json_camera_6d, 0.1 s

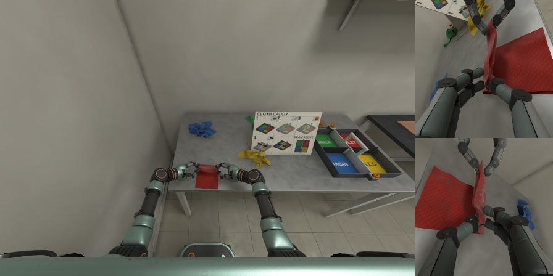R 60 184 806, -71 -3 70, 0 -100 -4, 0, tips 0 -7 146, 12 6 148, -12 5 147. L -59 179 812, 72 -3 69, 0 100 5, 0, tips 0 9 147, 12 -8 148, -12 -4 147. Base. Head 0 49. Camera 1610, 0 -66 -75
{"right": {"position": [0.060, 0.184, 0.806], "rotation": [-0.704, 0.029, -0.710, 0.003, -0.999, -0.043], "gripper": 0.000, "thumb": [0.000, -0.007, 0.146], "index": [0.012, 0.006, 0.148], "middle": [-0.012, 0.005, 0.147]}, "left": {"position": [-0.059, 0.179, 0.812], "rotation": [0.694, 0.037, -0.719, -0.002, 0.999, 0.050], "gripper": 0.000, "thumb": [0.000, 0.009, 0.147], "index": [0.012, -0.008, 0.148], "middle": [-0.012, -0.004, 0.147]}, "base": [0.000, 0.000, 0.000], "head": [0.000, 0.849]}

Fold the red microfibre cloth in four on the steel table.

{"right": {"position": [0.058, 0.210, 0.804], "rotation": [-0.704, 0.077, -0.706, 0.003, -0.994, -0.112], "gripper": 0.000, "thumb": [0.000, 0.016, 0.133], "index": [0.012, -0.014, 0.138], "middle": [-0.012, -0.012, 0.139]}, "left": {"position": [-0.061, 0.205, 0.810], "rotation": [0.694, 0.088, -0.714, -0.002, 0.993, 0.120], "gripper": 0.000, "thumb": [0.000, -0.017, 0.133], "index": [0.012, 0.012, 0.138], "middle": [-0.012, 0.013, 0.138]}, "base": [0.000, 0.000, 0.000], "head": [0.000, 0.849]}
